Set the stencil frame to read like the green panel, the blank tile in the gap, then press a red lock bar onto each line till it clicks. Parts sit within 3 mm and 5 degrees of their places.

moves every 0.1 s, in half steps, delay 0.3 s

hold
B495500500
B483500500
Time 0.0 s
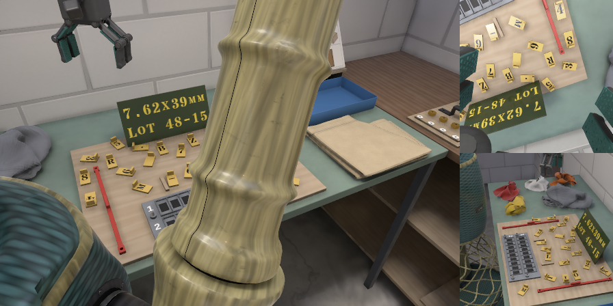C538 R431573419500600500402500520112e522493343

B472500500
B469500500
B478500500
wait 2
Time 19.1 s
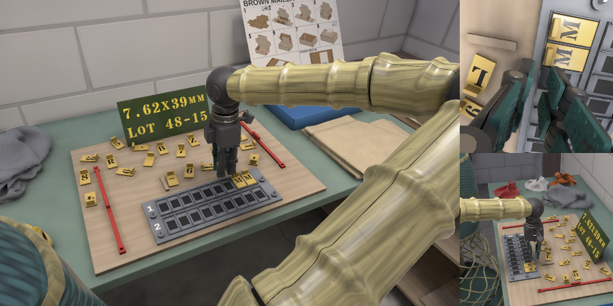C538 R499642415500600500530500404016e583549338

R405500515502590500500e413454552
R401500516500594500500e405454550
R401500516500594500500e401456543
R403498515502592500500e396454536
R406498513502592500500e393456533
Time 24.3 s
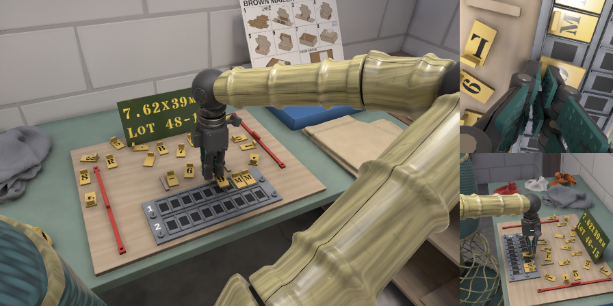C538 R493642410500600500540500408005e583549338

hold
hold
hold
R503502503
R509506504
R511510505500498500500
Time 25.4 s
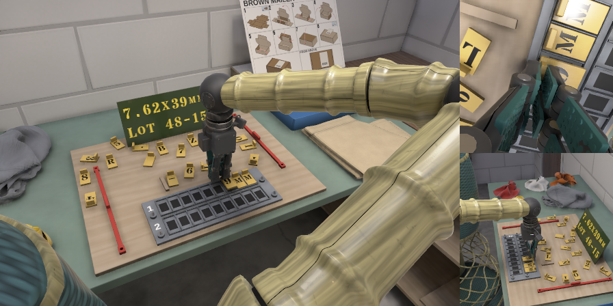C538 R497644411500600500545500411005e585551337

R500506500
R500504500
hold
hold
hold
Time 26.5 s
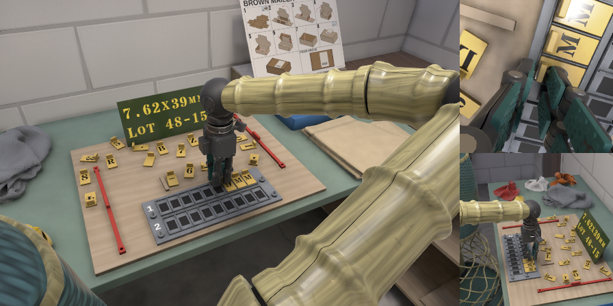C538 R497647411500600500545500411016e585552338

R498482501
R495474503500502500500
R480478507500514498500e485486511
R455488514500530498500e467482533
R426498525500548500500e441472555
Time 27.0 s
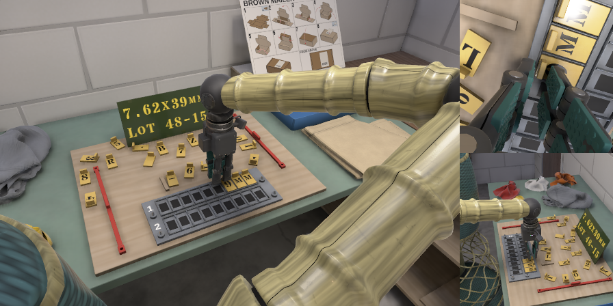C538 R497644411500600500545500411016e585551337

R397500534500566500500e414462573
R379500538500576500500e395460581
R372500542500582500500e383460580
R369500543502586500500e374460574
R369500543502586500500e372464565
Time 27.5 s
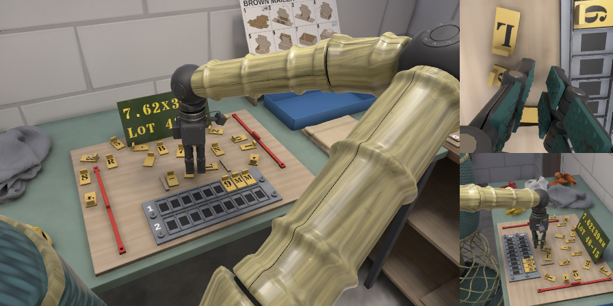C538 R478642417500600500503500400016e572544349

R370500542501584502500e368468556
R372500542501584502500e367472547
R372500542502584500500e362478540
R369498543502584500500e359482535
R381500538502578500500e372488526
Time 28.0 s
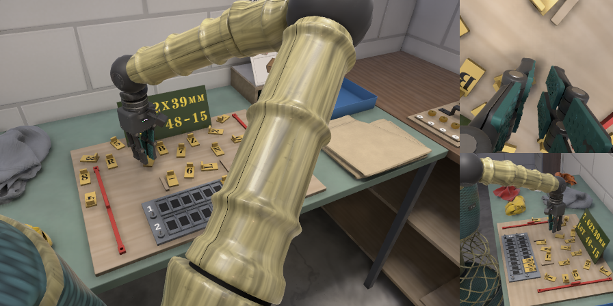C538 R442642429500600499430500429016e536534368

R401500533504566501500e391494516
R432500524504546501500
R462498513501526502500
R484498506501512502500
hold
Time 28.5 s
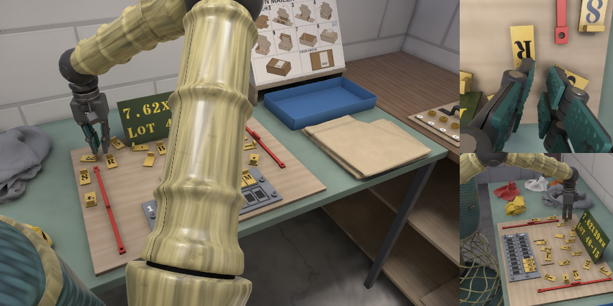C538 R411642439501600500400501492016e500530377

hold
R500498500500500500500
hold
hold
hold
R500504500500502500500
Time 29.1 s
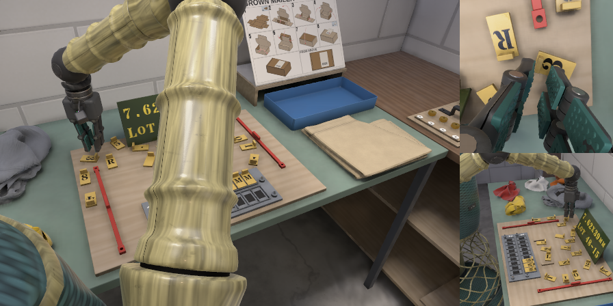C538 R407642440500600500400500501016e494530377

R502506500500504500500
R502514500500504500500
R502522500500504500500
R500526500
R500524498
R500516498
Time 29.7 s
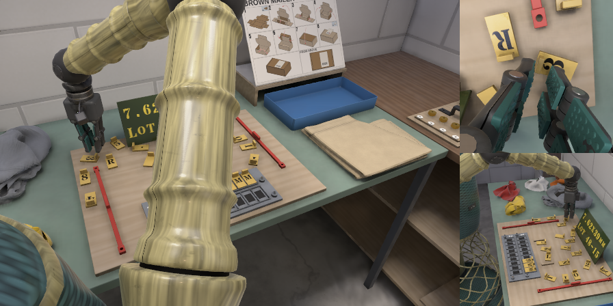C538 R407644440500600500400500503016e493530378

R500508500
hold
hold
hold
R500500500500500500484
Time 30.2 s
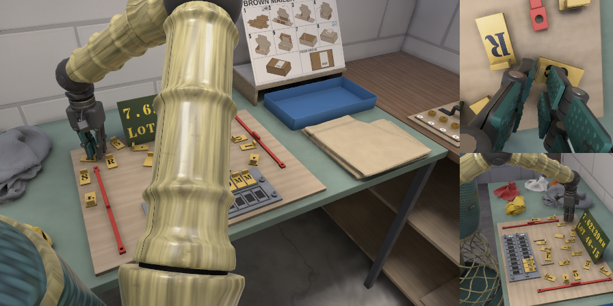C538 R408649440500600500400500504016e492532379

R500500500
hold
hold
hold
hold
R500496500
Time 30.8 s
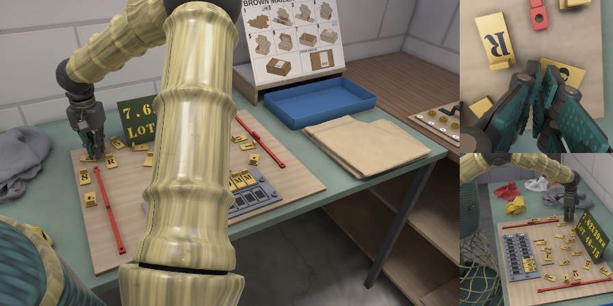C538 R408649440500600500400500504005e492532379

R500490500
R504476499500498500500e514494495
R510462494500492500500e525488492
R528460486500478500500
R555472477500458500500
R581484465498440500500e601500482
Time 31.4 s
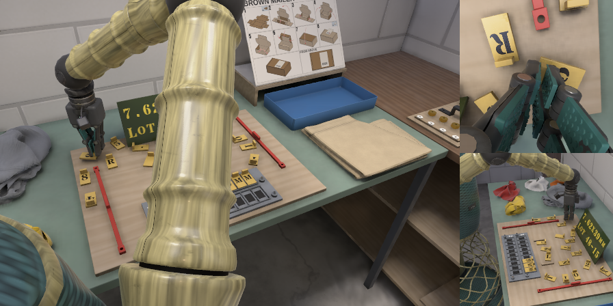C538 R408645440500600500400500503005e493531378

R604492456498426500500e625510478
R616498451498416500500e637516471
R618500449498412500500e637522464
R616500449499412498500e632528459
R618502449499412498500e632534451
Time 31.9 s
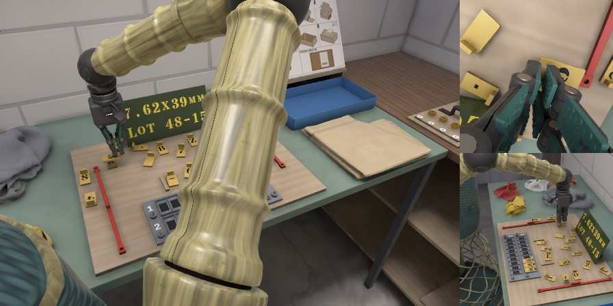C538 R429640431500600501413500452005e516529373

R620500450498412500500e628536443
R620500448496412499500e624538434
R614500450499414498500e617542430
R609500453499418498500e605542427
R595504460499430498500e584538435
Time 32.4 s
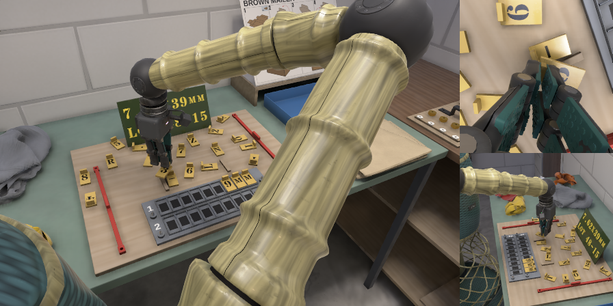C538 R462639417499600501479500402005e553537360

R569510470499448498500e559532453
R542512482499468498500
R517510492499486498500
hold
R500502500
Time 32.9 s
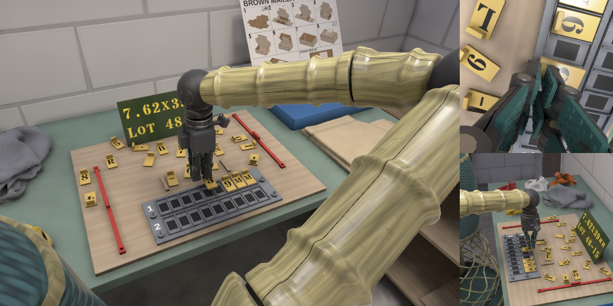C538 R486641407499600500541501409005e580547342

R500500500500500500500
hold
hold
hold
R505502503
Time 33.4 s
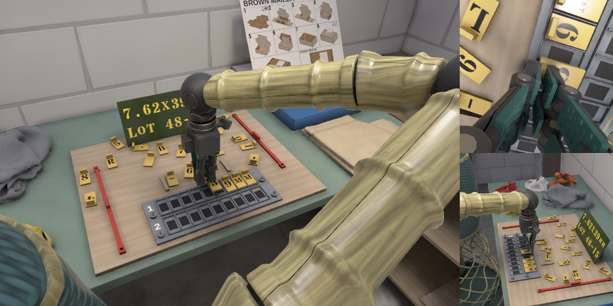C538 R488642406500600500544500410005e581548340

R511506507
R513512507
R513514507
R507512504
R502508500
R498506500
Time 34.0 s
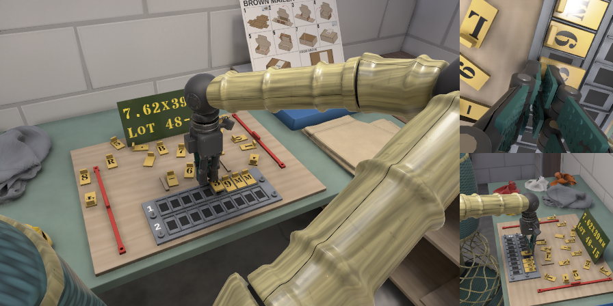C538 R489643407500600500544500410005e582549340

R498506500
R500506500
R500504500
hold
hold
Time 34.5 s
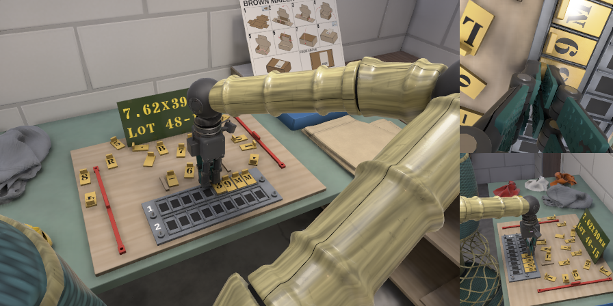C538 R490646408500600500544500410005e582550341

hold
R498500501500498500510
hold
hold
hold
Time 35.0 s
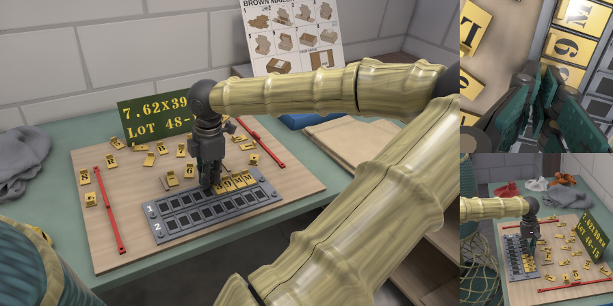C538 R491646408500600500545500410005e582551341

R500498498
R500492500
R500484502500502500500
R500476502e504496493
R500476515500506500500e498498500
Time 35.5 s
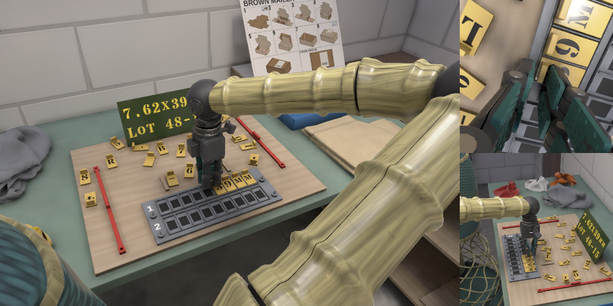C538 R490646408500600500545500411016e582551341

R501486537500516500500e488496514
R501496568500526500500e473496532
R504500598500538500500e462498546
R506500615500546500500e453502556
R506500625500550500500e445504563
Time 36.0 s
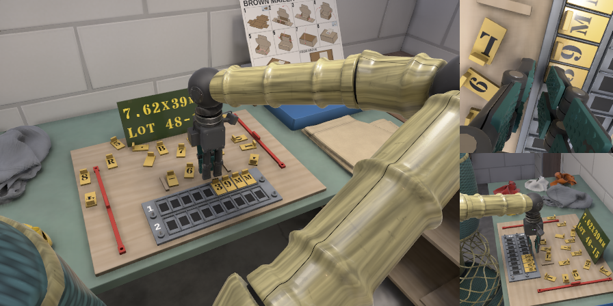C538 R491641414500600500537500407016e581549341

R505500629502552499500e440506565
R504502631502554499500e436510566
R504500631502554499500e432514565
R505502629502552499500e428520564
R506502615502546499500e432520557
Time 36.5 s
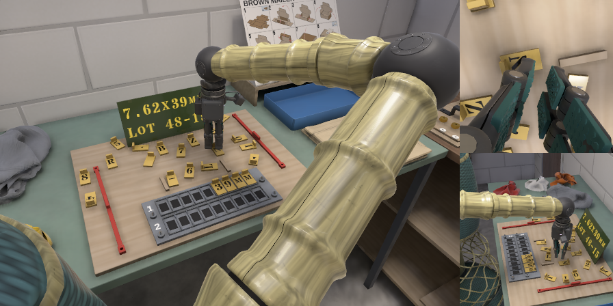C538 R492641447500600499492499400016e568550357

R505500596504538499500e443520547
R503498569504528499500e458518535
R501500537502516499500
R500500515502506499500
hold
